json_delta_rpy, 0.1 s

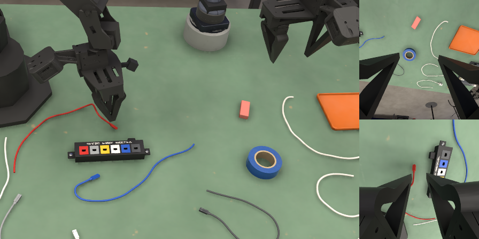R 214 -294 850, 21 10 -97, 98 -3 21, 24. L 288 -5 995, 4 2 -100, 1 100 2, 66. Camera 808 -504 1528, -59 35 -73, 37 92 15

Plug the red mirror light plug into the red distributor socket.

{"right": {"position": {"x": -1.7, "y": 1.1, "z": -6.1}, "rotation": {"roll": -1.1, "pitch": -1.1, "yaw": 0.6}}}
